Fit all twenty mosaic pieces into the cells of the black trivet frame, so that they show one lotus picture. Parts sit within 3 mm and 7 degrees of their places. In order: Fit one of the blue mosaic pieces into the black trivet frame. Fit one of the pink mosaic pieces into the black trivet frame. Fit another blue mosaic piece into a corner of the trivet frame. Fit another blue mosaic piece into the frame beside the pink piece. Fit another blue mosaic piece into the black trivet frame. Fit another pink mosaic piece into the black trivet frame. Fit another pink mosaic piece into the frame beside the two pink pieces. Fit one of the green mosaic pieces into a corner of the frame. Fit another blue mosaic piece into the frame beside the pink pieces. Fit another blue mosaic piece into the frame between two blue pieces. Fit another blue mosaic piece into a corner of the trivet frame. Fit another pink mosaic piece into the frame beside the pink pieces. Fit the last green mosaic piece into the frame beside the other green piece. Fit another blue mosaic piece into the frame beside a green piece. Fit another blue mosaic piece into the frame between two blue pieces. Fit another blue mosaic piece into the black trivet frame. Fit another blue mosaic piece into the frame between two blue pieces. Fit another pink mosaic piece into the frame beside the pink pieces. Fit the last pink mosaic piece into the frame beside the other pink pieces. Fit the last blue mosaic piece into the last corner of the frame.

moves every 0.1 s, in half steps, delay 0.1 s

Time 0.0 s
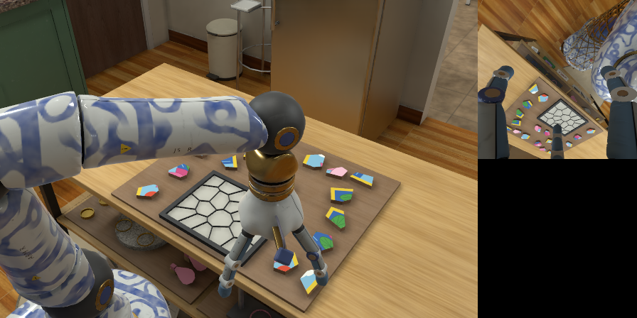C539 R509637364500600500408500538142t500418647i571541647m429541647e433566335

hold
B503499494
B510498480
B520496462
B527494448
B531492440
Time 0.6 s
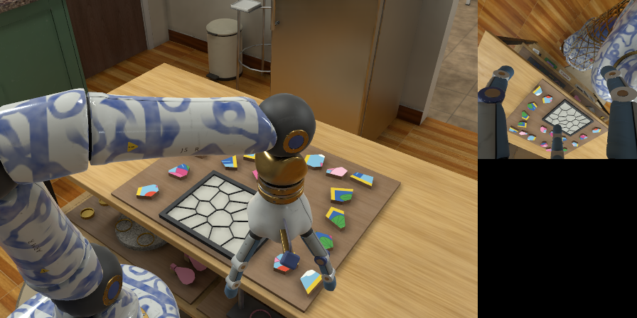C539 R514637362500600500412500547142t500418647i571541647m429541647e436566341

B531492440
B527493447
B519496462
B511499480
hold
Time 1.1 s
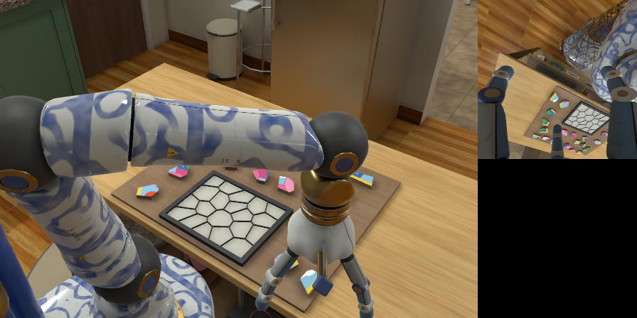C539 R524637356500600500420500561142t500418647i571541647m429541647e442566348

hold
hold
hold
hold
hold
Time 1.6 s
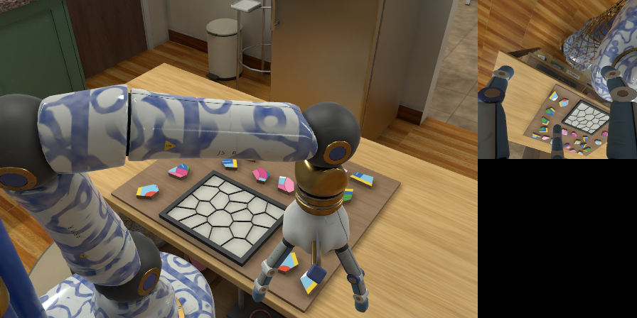C539 R524637357500600500420500560142t500418647i571541647m429541647e442566349

hold
hold
R496502505
R498502506498504499500
R499502512498510499500
R501504516498516499500
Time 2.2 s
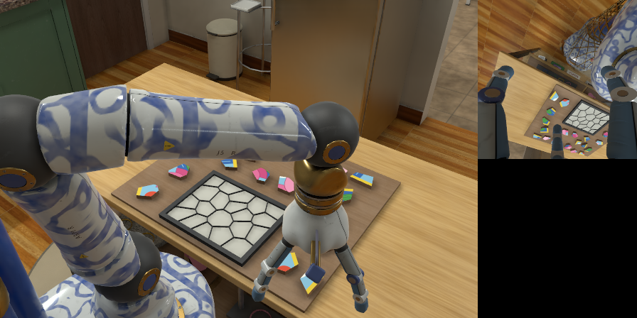C539 R524637358501600499422501563142t500418647i571541647m429541647e441566349

R503506520498524499500
R503508525500530497500
R504508531500538497500
R506510535500546497500e515494519
R507512538500552497500
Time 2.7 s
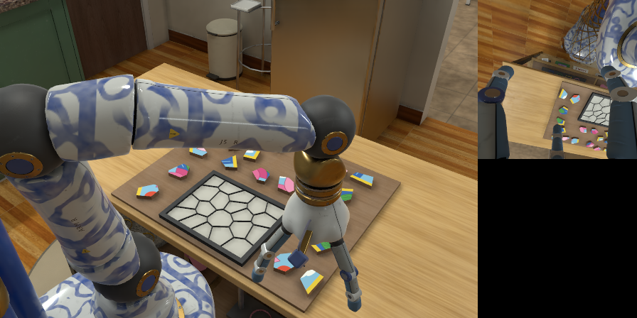C539 R525638363503600498445503584142t500418647i571541647m429541647e443565353

R509516542501558496500
R506518545499564494500
R505522549502568494500
R507524550502572494500
R506526552504578495500
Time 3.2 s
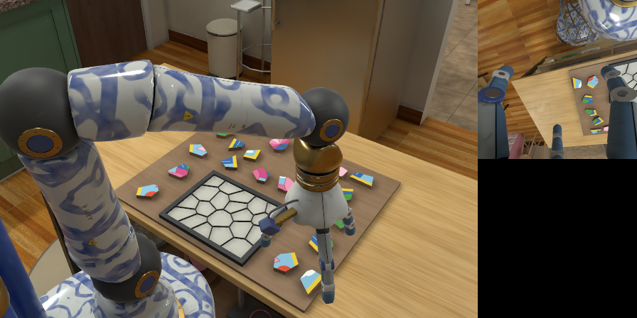C539 R528643374506600496501504600142t500418647i571541647m429541647e446563360

R505530554504580495500
R502534554505582494500
R500538553506584495500
R500538553508586496500
R499540552507586498500
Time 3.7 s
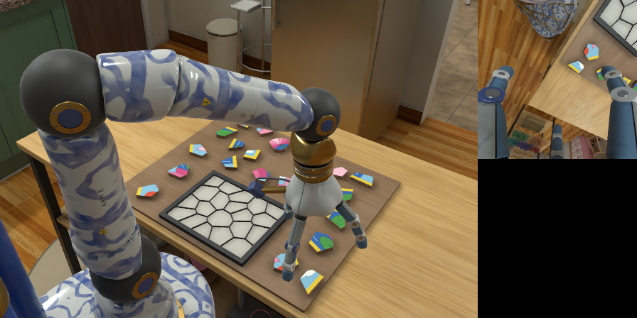C539 R529652387506600495569499572142t500418647i571541647m429541647e451562367

R494542551507586498500
R491542548507586498500
R491542546506584499500
R489544544507580500500
R489542542507576500500
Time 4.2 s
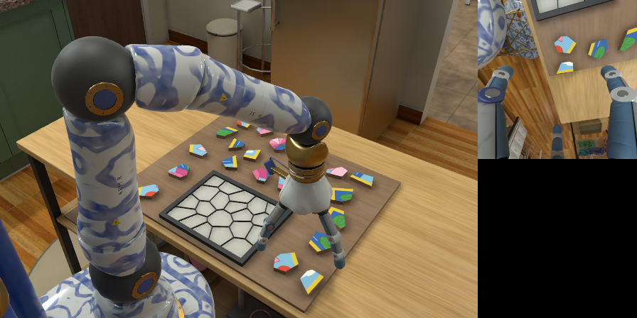C539 R527663398504600496600496503142t500418647i571541647m429541647e458562375

R487538538506572499500
R486536535504568501500
R486534532503562502500
R488532529503556502500
R488528526503550502500e517502500
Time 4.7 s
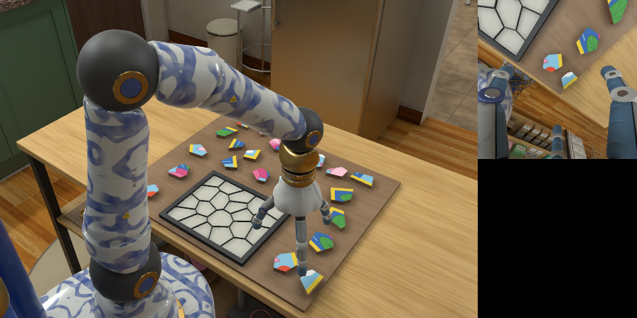C539 R523672407501600498582498443142t500418647i571541647m429541647e462563380

R487524523503544502500
R491520516503536502500
R491516516502526501500
R493512512502520501500
R497508508500512500500
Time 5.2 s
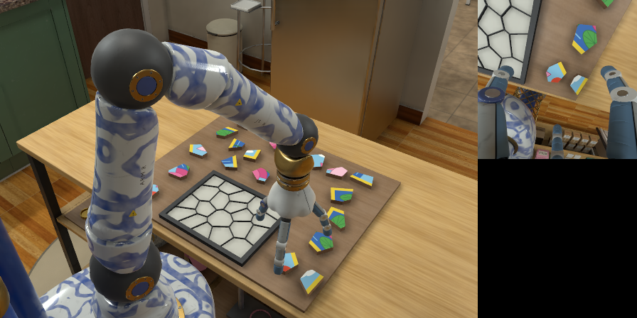C539 R521676410499600500563500423142t500418647i571541647m429541647e465564382

R499504504500504500500
hold
R499502504
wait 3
R501504506
R500506507
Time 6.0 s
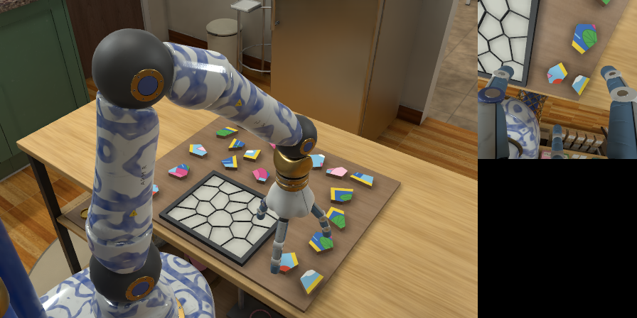C539 R521676410499600500563500422142t500418647i571541647m429541647e465564382

hold
hold
R499502504
Rt500506500i495497500m505497500
R501504506t500512500i490494500m510494500
R501508506t500511500i490494500m510494500
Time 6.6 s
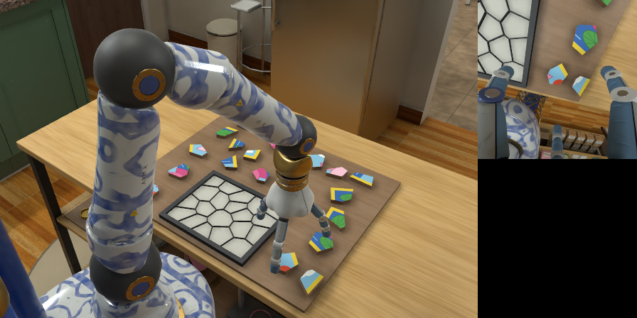C539 R521676411499600500563500422140t500422647i568539647m432539647e466564382

R501510506t500509499i491495499m509495499
R499512504t500506500i491495500m509495500
R499514504t500505500i490495500m510495500
R499516504t500506500i490494500m510494500
R500516507t500507500i490494500m510494500
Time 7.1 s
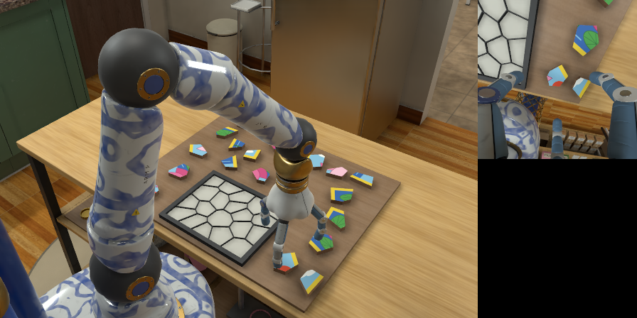C539 R521679411499600500563500422107t500435647i552530647m448530647e467564383

R500516507t500508500i490494500m510494500
R501518506498500499500t500508500i490494500m510494500
R499518504t500508500i496498500m504498500
R499518504t500508500i496498500m504498500
R501518506t500509500
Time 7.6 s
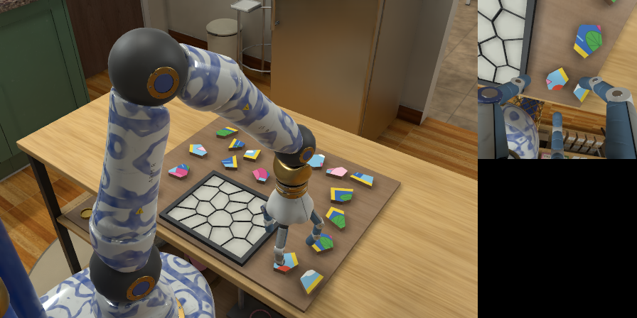C539 R521683412500600500563500422080t500447647i540523647m460523647e470565385

R501520506t500501500i496497500m504497500
R500520507500498500500t500508499i487492497m513492497
R498520506t500503500i500500499m500500499
R501522506i503502500m497502500
R501522506498500499500
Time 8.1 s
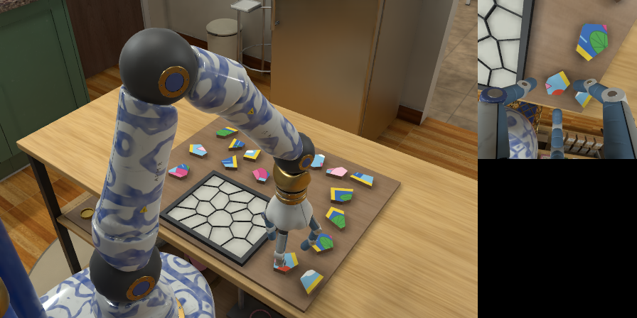C539 R521687412500600500564500423064t500456646i533519646m467519646e473566388

R501520506
R499516504
R499512504
R499508504
hold
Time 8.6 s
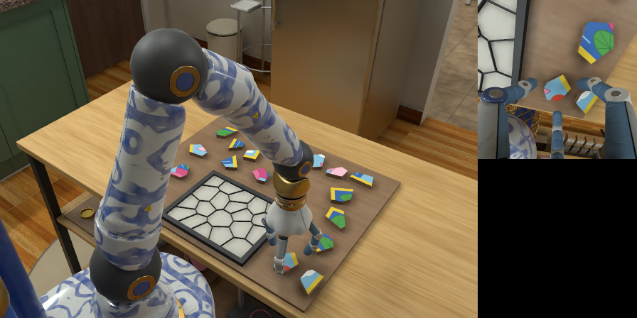C539 R522691413500600499564499423071t500456647i538522646m462522646e475567389

hold
hold
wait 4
R498512503t500505500i496498500m504498500
R499520502500500500500
R499522502t500505500i496498500m504498500
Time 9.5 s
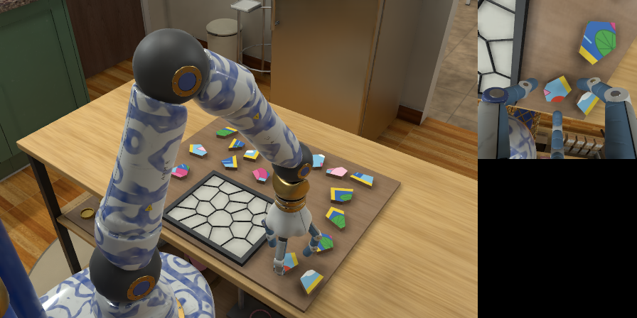C539 R521693412500600499564499423066t500459647i535521646m465521646e476568390

R500520503t500505500i496498500m504498500
R499516504t500505500i496498500m504498500
R499512504t500505500i496498500m504498500
Rt500505500i496497500m504497500
Rt500505500i496497500m504497500
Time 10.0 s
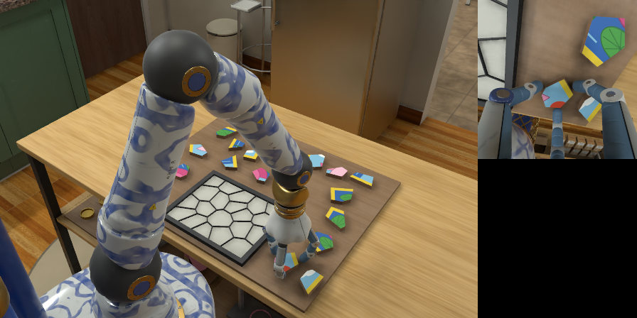C539 R521696412500600500564500423053t500466647i530518646m470518646e478569392

Rt500505500i496498500m504498500
Rt500505500i496498500m504498500
Rt500501500i496498500m500500501
Rt500502499i498498499m502498499
R499502504500500500500t500506498i494496498m507495498
Rt500510496i490494496m512493495
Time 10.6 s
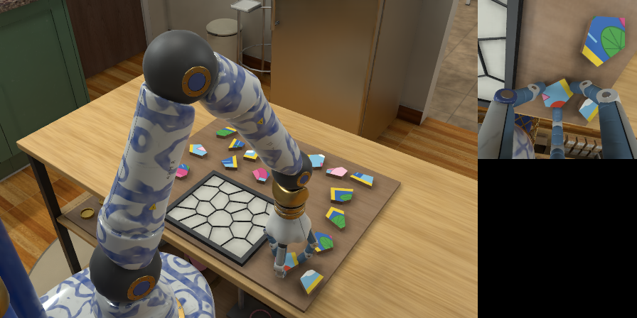C539 R521696412500600500564500423045t500470647i527515646m472516647e478569392

R499500504i489494496
R499486504t500509497
R497472508500498500500
R492466524500490500500
R485470546498480499500
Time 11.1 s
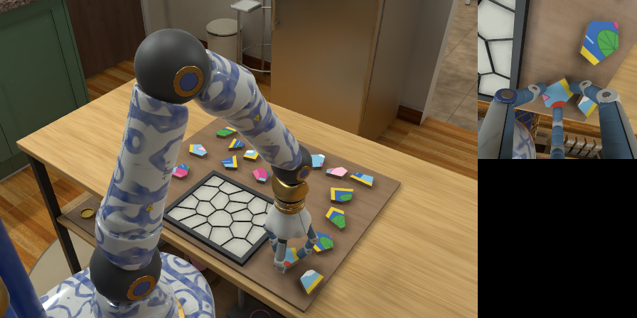C539 R521691414501600500566500425044t500472646i526515646m474516646e474567389

R478480576500466497500
R468490601500452497500
R460498623499442494500e507506520
R457502633499436494500e511510528
R460508623501442496500
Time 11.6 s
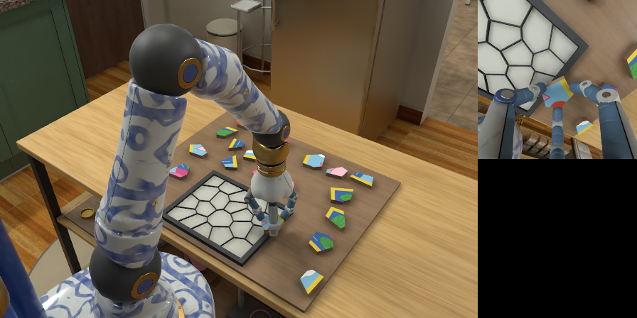C539 R512687440505600500592496460044t500472646i526515646m474516646e474569397

R466512605502450497500
R476512575503464500500
R486510545503478500500
R495506524
hold
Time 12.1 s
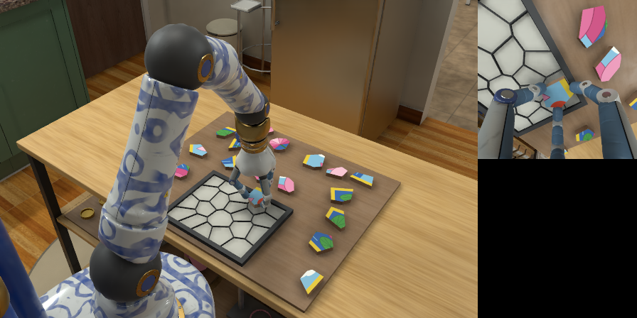C539 R507689457506600503599495488044t500472646i526515646m474516646e476573405

hold
hold
hold
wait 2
R500510500
R498518499502500501500
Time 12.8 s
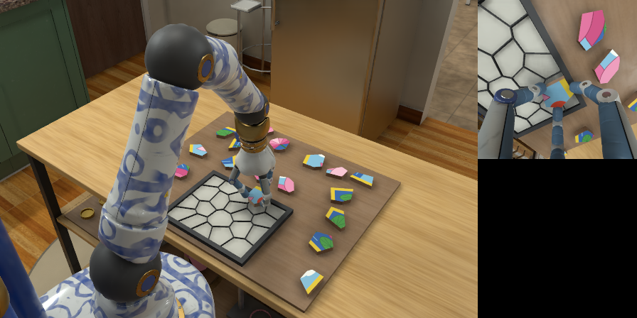C539 R507689457506600504599495487044t500472646i526515646m474516646e476573405

R498522499
R499522502
R499518504
R499514504
hold
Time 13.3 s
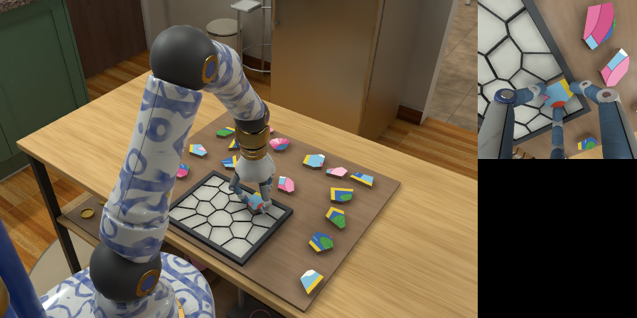C539 R507694456505600504599495487044t500472646i526515646m474516646e477574407

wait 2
R499504504t500504499i494497498m505496498
R499506504t500501500i499500500m501500500
Rt500499500i501500500m499500500
R500500503t500498500i502501500m499501500
R500486503t500498500i502501500m498501500
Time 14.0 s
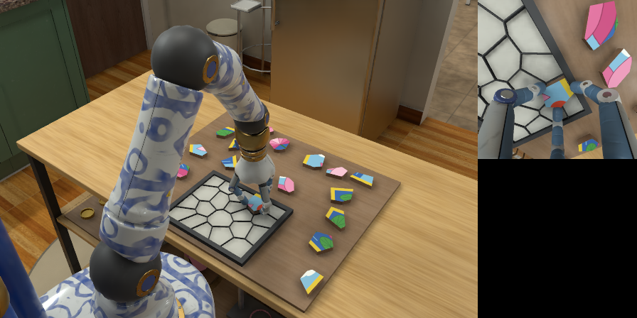C539 R507693456505600504599495487047t500469647i528516647m472517646e478574407

R500472507500502500500t500497500i503502500m498501500
R500470523499512502500t500491500i507504500m493504500
R502474544498526503500t500490500i508504500m492504500
R506488575496544505500t500492500m494503500
R509500597498558506500t500496500i503502500
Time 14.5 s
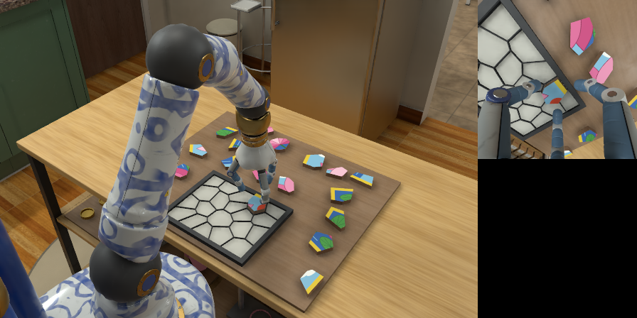C539 R507687464504600502595497469065t500459647i535520647m465521646e477575410

R510514603498564506500
R509522594499560504500
R504522571500544503500
R503518545502526501500
R501510521500512500500
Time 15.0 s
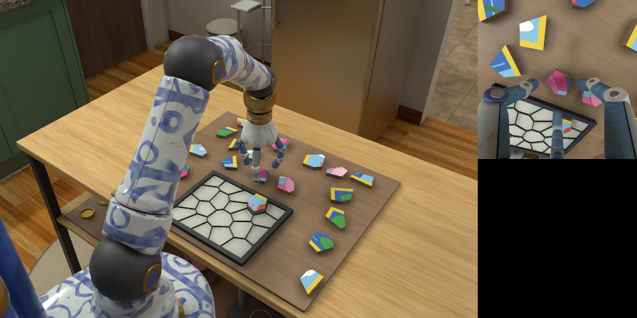C539 R509690484500600500573500431067t500458647i536521647m464521646e479587425

R500506510
hold
hold
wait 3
R504512505502502501500t500505500i496497500m504497500
R506520505
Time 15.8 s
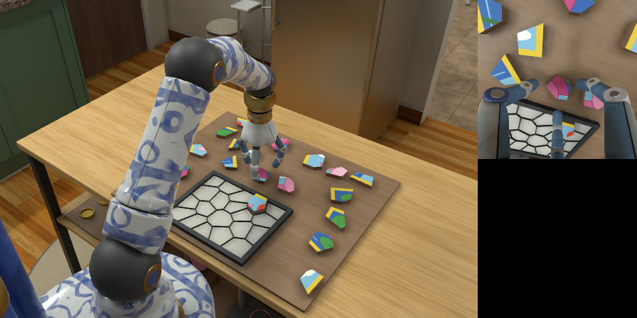C539 R509691485500600500571500430067t500458647i536521647m464521646e479587426

R505524504t500505500i496497500m504498500
R502524504t500505500i495498500m504498500
R502518504t500505500i495498500m504498500
R502512504t500505500i495498500m504498500
Rt500505500i496497500m504498500
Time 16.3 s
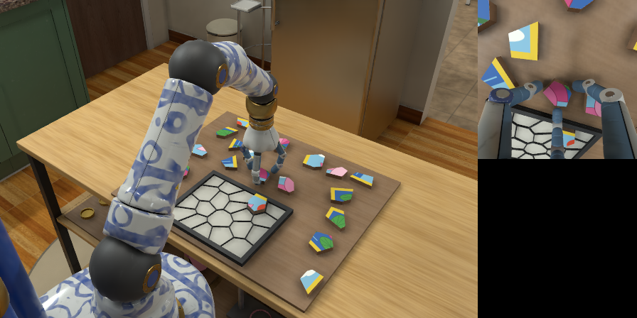C539 R510696485499600501571501429050t500467647i529517647m471517646e480589428

Rt500505500i496497500m504498500
Rt500505500i496497500m504498500
Rt500505500i496498500m504497500
Rt500501499i498499499m501499499
Rt500504498i494497498m505496498
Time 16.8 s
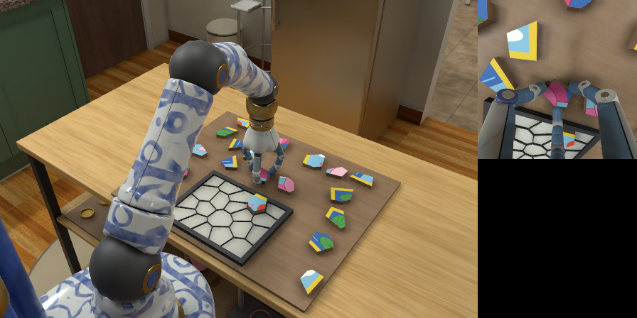C539 R510696485499600501571501429042t500472647i525514647m474516647e480589428

Rt500508497i490494496m510494496
Rt500510497i489494496m512493496
R499502504t500509497
R499488504
R499472504500498500500
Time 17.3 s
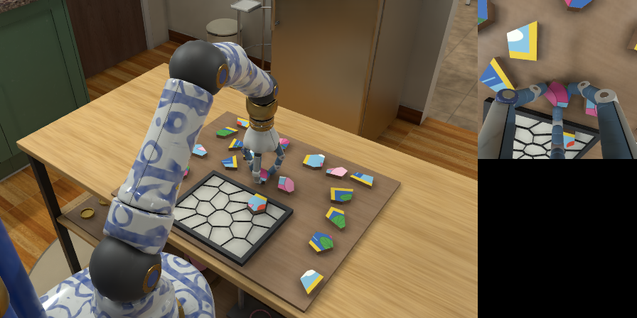C539 R510695485499600501571501429040t500473646i524514646m475515646e480589427

R496466499500488500500
R491472496500474500500
R483480490500452500500e509466452
R478488483500434500500
R474496478499422502500
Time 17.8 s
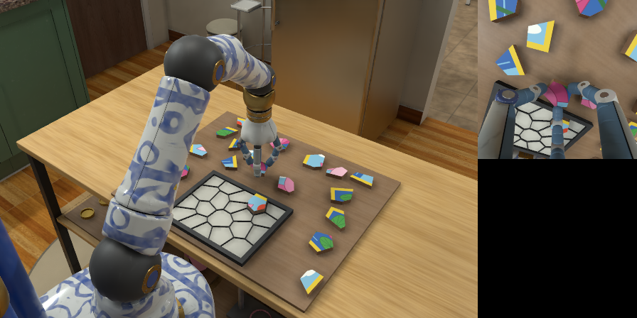C539 R507687482500600502590501456040t500473646i524514646m475515646e480583421

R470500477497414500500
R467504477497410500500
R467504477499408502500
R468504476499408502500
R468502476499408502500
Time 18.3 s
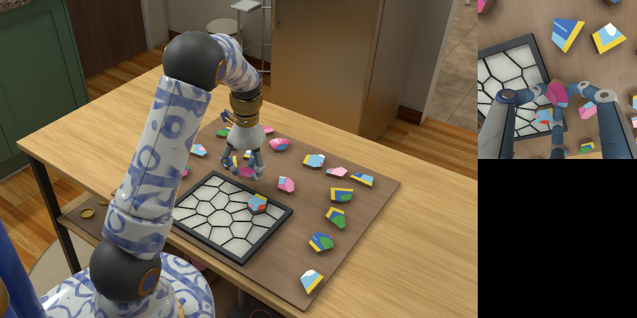C539 R499687475499600501596500527040t500473646i524514646m475515646e480579414

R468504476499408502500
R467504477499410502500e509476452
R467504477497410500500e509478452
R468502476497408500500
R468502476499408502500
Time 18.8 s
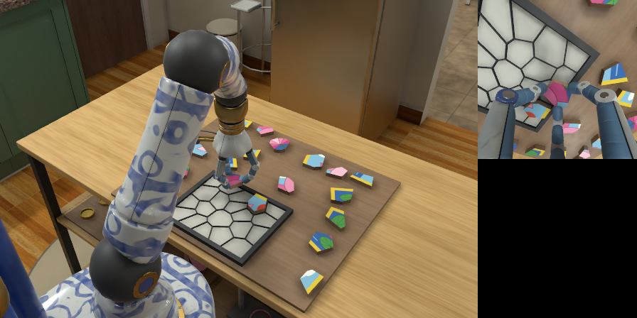C539 R490687468499600500544500590040t500473646i524514646m475515646e482576408

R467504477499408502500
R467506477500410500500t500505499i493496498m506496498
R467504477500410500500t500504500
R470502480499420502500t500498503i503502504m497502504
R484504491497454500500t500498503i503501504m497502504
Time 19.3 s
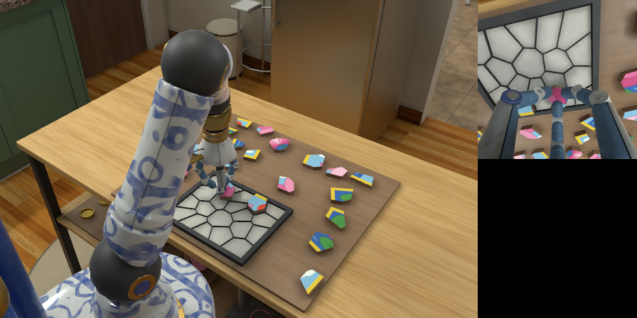C539 R482687461500600500464500593015t500483644i512507643m486508642e482573402

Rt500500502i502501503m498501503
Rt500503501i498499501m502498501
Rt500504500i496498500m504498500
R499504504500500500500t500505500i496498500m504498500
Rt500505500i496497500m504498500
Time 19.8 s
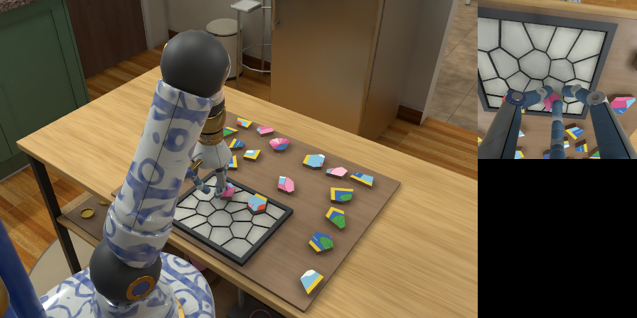C539 R481687459500600499452501588016t500484647i513508647m486508646e482573402

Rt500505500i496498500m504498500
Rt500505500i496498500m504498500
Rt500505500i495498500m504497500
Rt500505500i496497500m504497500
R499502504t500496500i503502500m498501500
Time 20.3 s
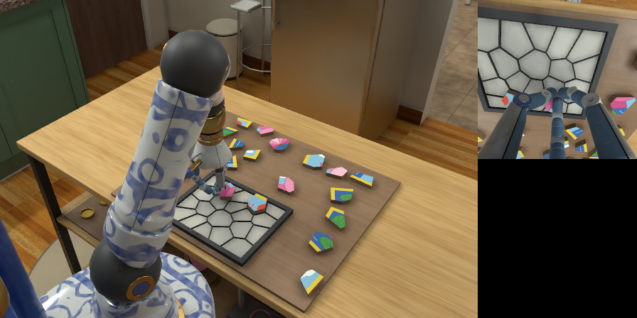C539 R481687459500600499452501588002t500492647i508505647m491505647e482573402

R499488504t500489500i509505500m493504500
R499468504t500484500i514507500m488507500
R498448506t500482500i516509500m485509500
R498438506t500482500i517509500m483510500
R498442506t500482500i517510500m483510500
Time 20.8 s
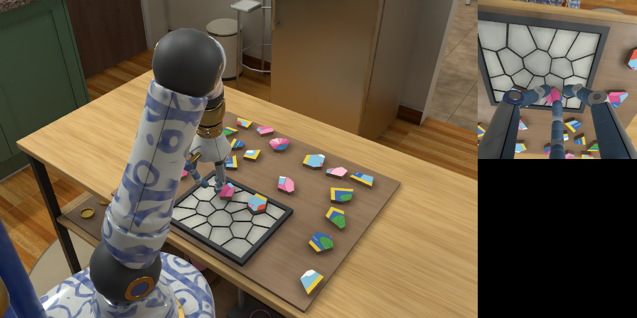C539 R481676459501600500452501588039t500471647i524514647m477514647e477570397

R500452507t500486500i513508500m487508500
R501474506
hold
hold
hold
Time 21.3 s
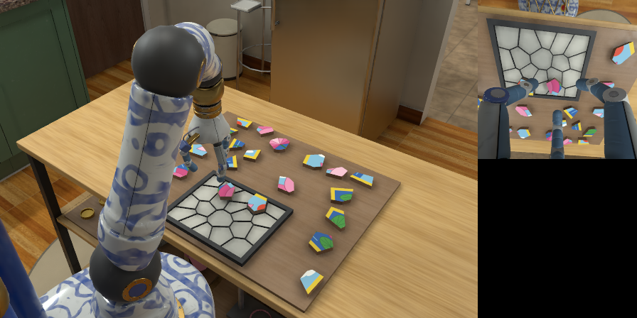C539 R481669459501600499452501588068t500457647i536521647m464521647e474568394

hold
hold
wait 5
R508518513500508500500
R517534520500520500500
R527566531502534501500
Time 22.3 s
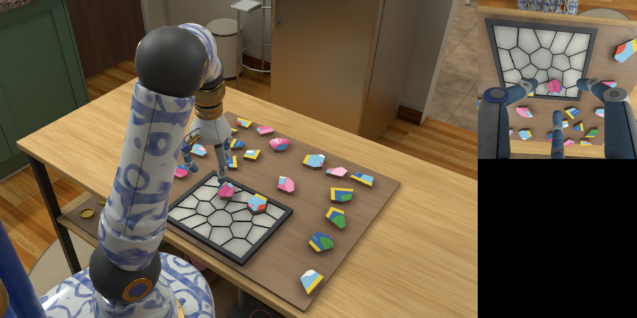C539 R482673461501600499458501591069t500457647i537521647m464521647e477570396

R532588534502544501500
R527582531502536501500
R517556520502524501500
R507528510
hold
